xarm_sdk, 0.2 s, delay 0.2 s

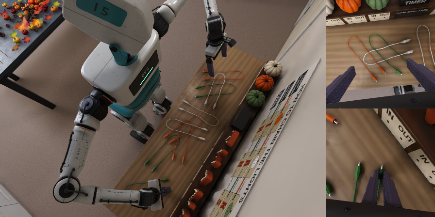R 456 -387 16, 20 16 -97, 66 -75 1, 12. L 368 309 218, 26 0 -97, 0 -100 0, 128. Base. Camera 482 -269 1123, -24 23 -94, 84 53 -9
right.set_servo_cartesian([456.0, -386.8, 15.7, 179.6, -14.8, 41.6])
right.set_gripper_position(78)
left.set_servo_cartesian([367.7, 309.4, 218.0, 179.9, -15.0, -0.2])
left.set_gripper_position(850)
base.move(0.0, 0.0, 0.0)

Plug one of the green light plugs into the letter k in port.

right.set_servo_cartesian([455.9, -386.7, 35.7, 179.6, -14.8, 40.6])
right.set_gripper_position(0)
base.move(-0.2, 0.0, 0.0)
